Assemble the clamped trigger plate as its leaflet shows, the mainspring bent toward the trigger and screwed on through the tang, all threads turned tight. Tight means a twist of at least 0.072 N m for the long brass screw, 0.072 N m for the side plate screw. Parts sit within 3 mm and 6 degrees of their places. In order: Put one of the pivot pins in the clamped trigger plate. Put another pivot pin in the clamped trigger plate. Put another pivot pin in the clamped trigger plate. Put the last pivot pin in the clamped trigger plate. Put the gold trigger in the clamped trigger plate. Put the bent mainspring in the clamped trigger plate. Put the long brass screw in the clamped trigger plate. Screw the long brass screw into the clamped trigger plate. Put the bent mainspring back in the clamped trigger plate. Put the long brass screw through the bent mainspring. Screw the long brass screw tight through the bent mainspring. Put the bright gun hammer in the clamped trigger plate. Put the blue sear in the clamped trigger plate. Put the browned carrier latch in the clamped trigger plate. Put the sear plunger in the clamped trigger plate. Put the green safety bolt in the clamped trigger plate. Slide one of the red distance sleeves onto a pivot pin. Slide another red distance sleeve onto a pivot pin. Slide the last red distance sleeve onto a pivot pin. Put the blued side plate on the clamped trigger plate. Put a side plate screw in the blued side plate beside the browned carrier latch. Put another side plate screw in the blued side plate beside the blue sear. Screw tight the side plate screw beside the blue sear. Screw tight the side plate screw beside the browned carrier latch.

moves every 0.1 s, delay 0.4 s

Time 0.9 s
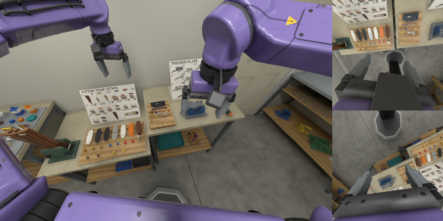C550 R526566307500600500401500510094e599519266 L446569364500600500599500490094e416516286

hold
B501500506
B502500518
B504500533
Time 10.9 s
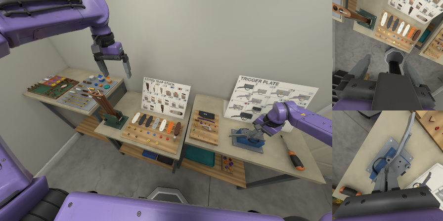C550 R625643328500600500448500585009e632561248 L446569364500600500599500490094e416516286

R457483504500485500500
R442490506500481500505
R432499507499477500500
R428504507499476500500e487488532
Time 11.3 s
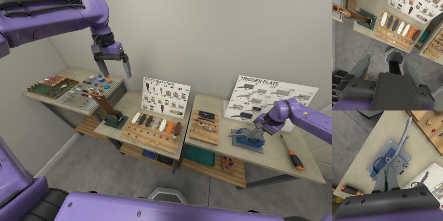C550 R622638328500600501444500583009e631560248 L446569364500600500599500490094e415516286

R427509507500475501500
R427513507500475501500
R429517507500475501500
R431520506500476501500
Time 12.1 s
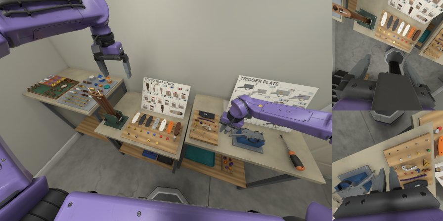C550 R576641333501600500409501542014e620553271 L446569364500600500599500490094e416516286

R488517501500496501500
hold
hold
hold
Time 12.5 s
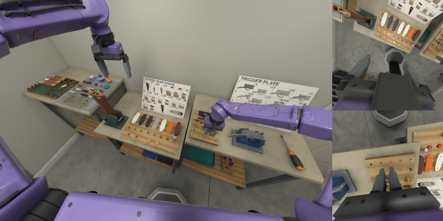C550 R561650335501600500403501525014e612555282 L446569364500600500599500490094e416516286

hold
R500506500
R500512500
R500516500
R500514500
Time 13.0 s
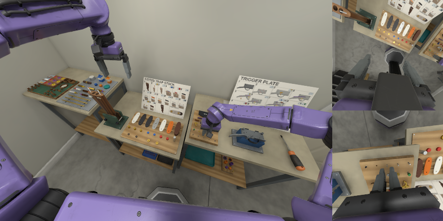C550 R560652335500600500403500523014e611556283 L446569364500600500599500490094e416516286

R500509500
hold
hold
R500500500501500500486
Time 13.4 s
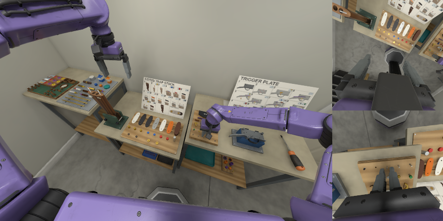C550 R560657335500600500403500524014e611558284 L446569364500600500599500490094e416516286

hold
hold
hold
hold
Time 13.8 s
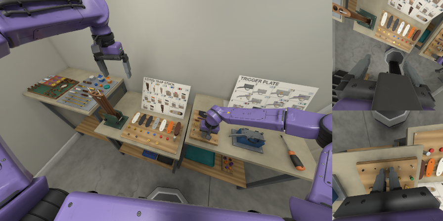C550 R560658335500600500403500523013e611559285 L446569364500600500599500490094e416516286

hold
R500493500
R502485500
R509477500500503500500
R520473500499508500500
R536472500499513500500
R550472501499518500500
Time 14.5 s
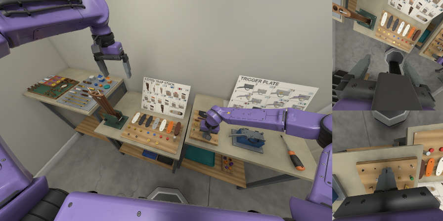C550 R560656335500600501403500523003e611558284 L446569364500600500599500490094e416516286

R560474501500522500500
R565476501500524499500
R568479501500525499500
R569481501499525499500
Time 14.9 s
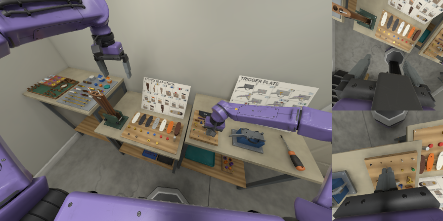C550 R568647335500600500406500533003e617554276 L446569364500600500599500490094e416516286

R569485501499525500500
R568490501499524500500
R563496501500522499500
R554502501500519499500
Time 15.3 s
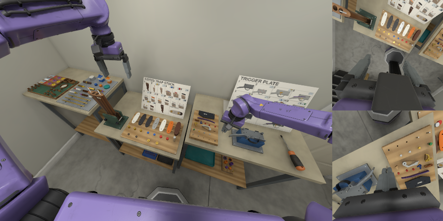C550 R593638336500600501421499562003e625554263 L446569364500600500599500490094e416516286

R540509501500514499500
R526515500500510499500
R513513500
hold
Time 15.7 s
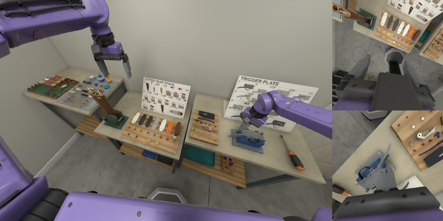C550 R613636336499600500438499579003e628556256 L446569364500600500599500490094e415516286

hold
R500500500
hold
hold
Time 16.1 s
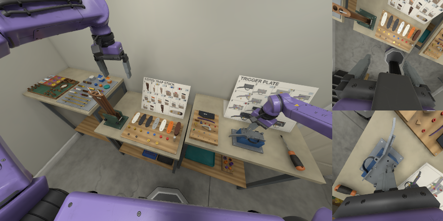C550 R622640336500600500448500585003e629558256 L446569364500600500599500490094e416516286

hold
R499502500
R499503500
R499505500
R500506500
R500506500
R500504500
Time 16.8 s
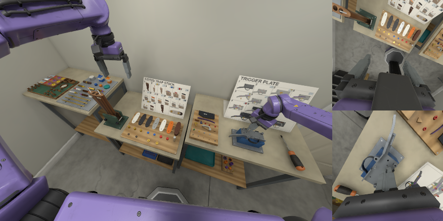C550 R622641336500600500448500585003e629558257 L446569364500600500599500490094e416516286

R500502500
hold
hold
R500501500500500500510
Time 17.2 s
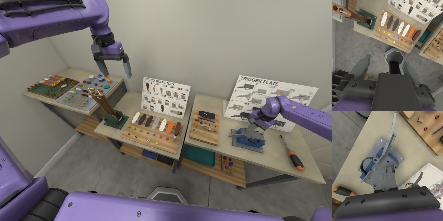C550 R622643336500600500448500585003e628559257 L446569364500600500599500490094e416516286

R500501500500500500507
R500500500
hold
R500496500
R500491500
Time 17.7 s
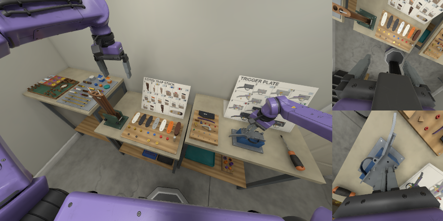C550 R622643336500600500448500585013e628559257 L446569364500600500599500490094e416516286

R493486500500498500500
R481483500500493500500
R463486500500487500500
R446492501500481500500
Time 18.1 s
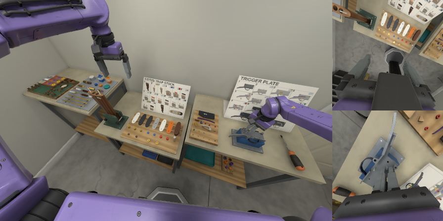C550 R622642336500600500448500585009e628558257 L446569364500600500599500490094e416516286

R433500501499477500505
R427506502499474500500
R425510501500474501500
R425513501500473501500e481498533
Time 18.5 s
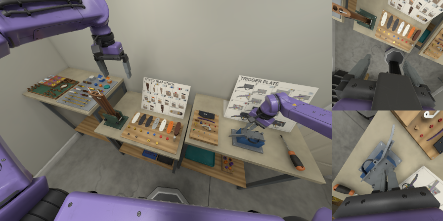C550 R614637336500600501440500580009e627556258 L446569364500600500599500490094e415516286

R426515501500474501500
R427518501500474501500
R431519502500476501500
R438520501500478501500
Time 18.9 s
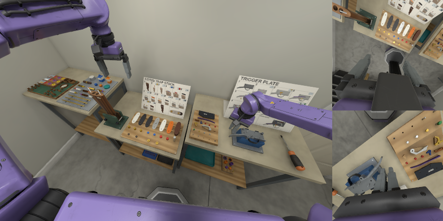C550 R586640337501600500416500555014e622553268 L446569364500600500599500490094e416516286

R450520501500482501500
R463520501501487501500
R477516501501492501500
R489510500
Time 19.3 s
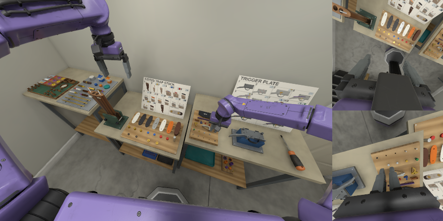C550 R565645337501600500405501531014e612553282 L446569364500600500599500490094e416516286

hold
hold
R500500500500500500500
hold
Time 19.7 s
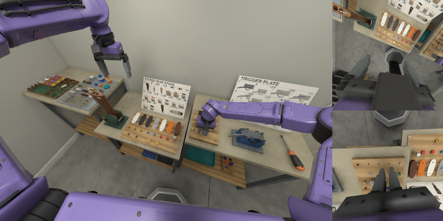C550 R552652338500600500401500516014e606556288 L446569364500600500599500490094e416516286

R500503500
R500509500
R501514500
R501515500
R500511500
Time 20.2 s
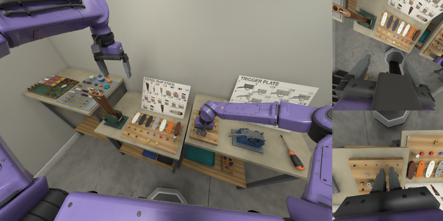C550 R552653338500600500401500515014e606556288 L446569364500600500599500490094e416516286

R500506500
hold
hold
R500500499500500500486
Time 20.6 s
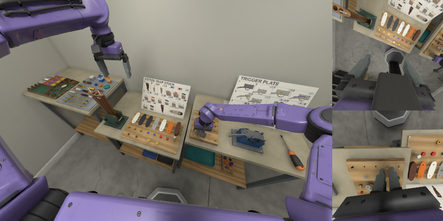C550 R552657338500600500401500515014e605559290 L446569364500600500599500490094e416516286

hold
hold
hold
hold
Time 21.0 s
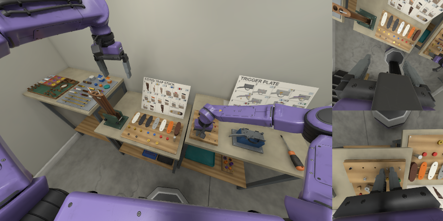C550 R552658338500600500401500515007e605559290 L446569364500600500599500490094e416516286

hold
R500493500
R501485500
R510476500500504500500
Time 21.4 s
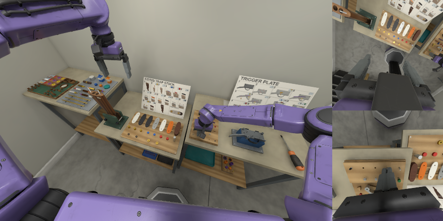C550 R552658338500600500401500515003e605559290 L446569364500600500599500490094e416516286

R523471499500508500500
R541469499500515500500
R556469498500520500500
R567472498500524500500
R572475497499526500500
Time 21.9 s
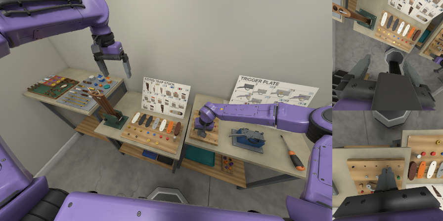C550 R554652338500600500402500517003e608555286 L446569364500600500599500490094e416516286

R574479497499527499500
R575481498499528499500
R576484498500528499500
R577487498500528499500
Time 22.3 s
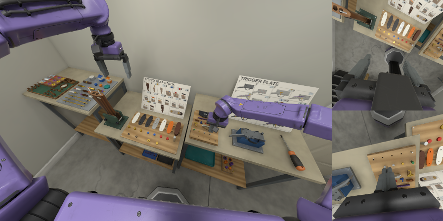C550 R576641337499600501410499544003e619552273 L446569364500600500599500490094e416516286

R578491498500528499500
R577496498499528499500
R571502498499526499500
R561509498500522499500
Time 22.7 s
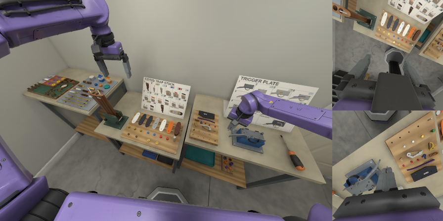C550 R602635336499600501430499571003e627554260 L446569364500600500599500490094e416516286

R544516499500516499500
R529521499500510499500
R515516499500505499500
hold
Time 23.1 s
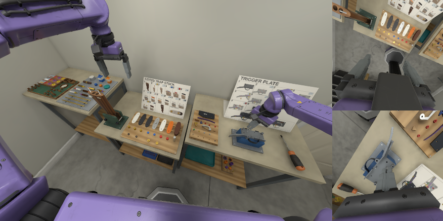C550 R624634335499600500452500588003e629557255 L446569364500600500599500490094e415516286

R501502500
hold
hold
R500501500
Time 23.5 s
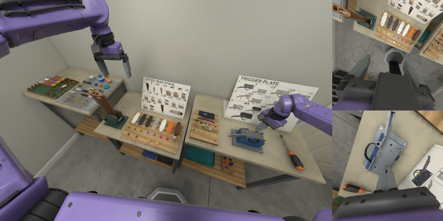C550 R634640335500600500463500593003e629559255 L446569364500600500599500490094e415516286

R500502500
R500503500
R500504500
R500505500
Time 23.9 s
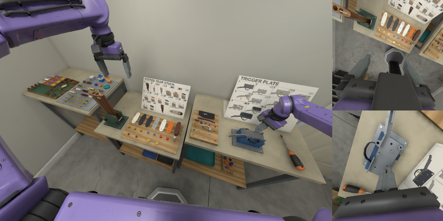C550 R634641335500600500463500593003e629559255 L446569364500600500599500490094e416516286

R500506500
hold
hold
R500501500
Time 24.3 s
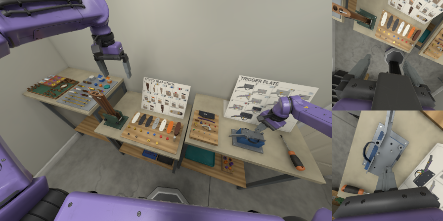C550 R634642335500600500463500593003e629560256 L446569364500600500599500490094e416516286

hold
hold
R500501500500500500510
R500501500500500500507
hold
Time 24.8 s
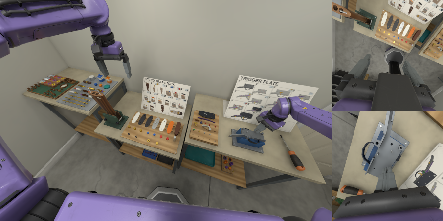C550 R634643335500600500463500593003e629560256 L446569364500600500599500490094e416516286

hold
R500496500
R500490500
R494485500500498500500
R483481501500495500500
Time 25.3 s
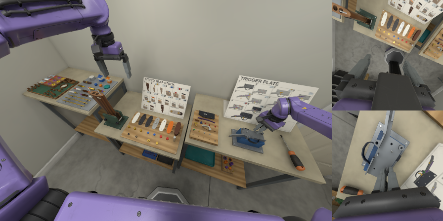C550 R634643335500600500463500593010e629560256 L446569364500600500599500490094e416516286

R467483501500490500500
R450487503500484500500
R438494503499480500504
R431499504499477500500
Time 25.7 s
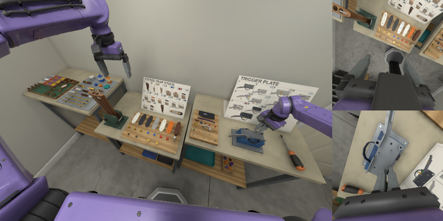C550 R633640335500600500462500593010e629559255 L446569364500600500599500490094e416516286

R429504503500476501500
R428506503500476501500
R428508503500476501500
R428510504500476501500
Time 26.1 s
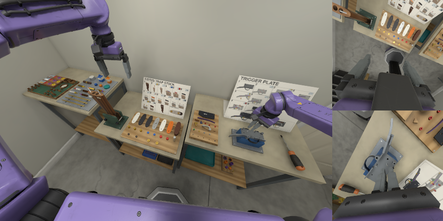C550 R616636336501600500445500584014e627555258 L446569364500600500599500490094e416516286

R428512504500477501500e478499535
R428513504500477501500
R430515504500477501500
R431516503500477501500
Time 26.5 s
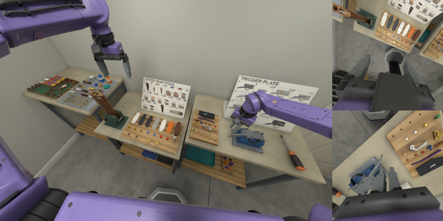C550 R591638338501600500423501564014e622552268 L446569364500600500599500490094e416516286

R436518503501478501500
R443518503501481501500
R454519503501485501500
R466519503500489500500
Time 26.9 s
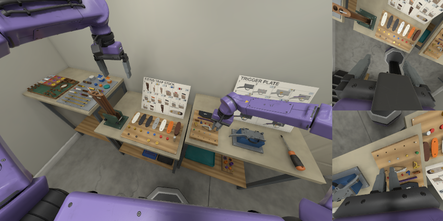C550 R564643339500600499407501537014e612552281 L446568364500600500599500490094e416516286

R479515502500493500500
R490509501
hold
hold
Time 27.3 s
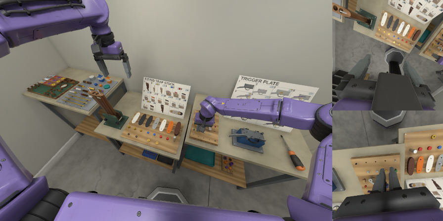C550 R548649340500600500402500519014e602555291 L446569364500600500599500490094e416516286

R500500500
hold
R500503500
R500509500
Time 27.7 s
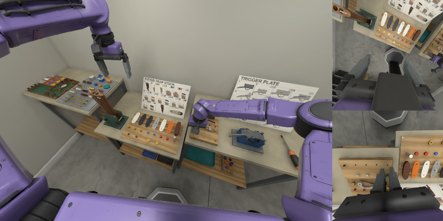C550 R544652340500600500401500515014e599556293 L446568364500600500599500490094e416516286

R500514500
R500515500
R500512500
hold
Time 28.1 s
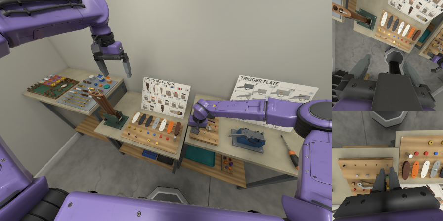C550 R544653340500600500401500515014e599557293 L446569364500600500599500490094e416516286

hold
hold
R500500499500500500486
hold
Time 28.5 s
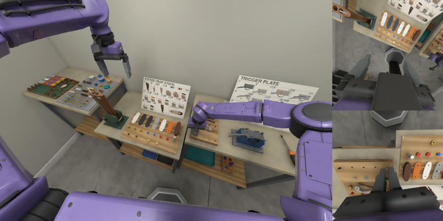C550 R543657340500600500401500515014e598559294 L446569364500600500599500490094e416516286

hold
hold
hold
hold
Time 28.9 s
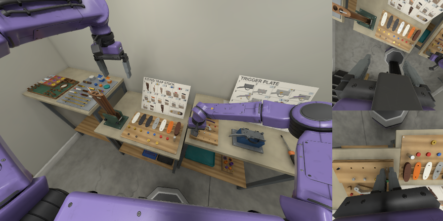C550 R543658340500600500401500515003e598559294 L446568364500600500599500490094e416516286

R500493500
R502485500
R509475499500503500500
R520469497500506500500
R537466494500512500500
R553466492500516500500
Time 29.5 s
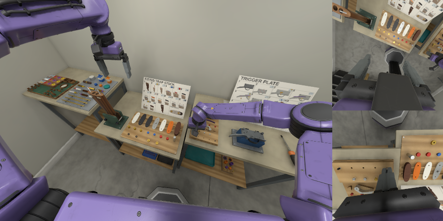C550 R544656340500600500401500515003e599558294 L446569364500600500599500490094e416516286

R565469490500520500500
R571474489499523500500
R573478488499524500500
R575482489499524500500
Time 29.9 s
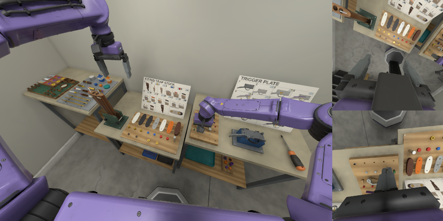C550 R557643338500600501404500529003e608552285 L446569364500600500599500490094e416516286

R575485489500524499500
R576488488499525499500
R577490488499525499500
R578493488499525499500
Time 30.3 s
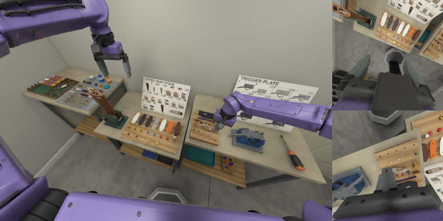C550 R583635335499600501417499555003e621551268 L446569364500600500599500490094e416516286

R577498489500525499500
R576502489500524499500
R569508490499522499500
R559514491499519499500
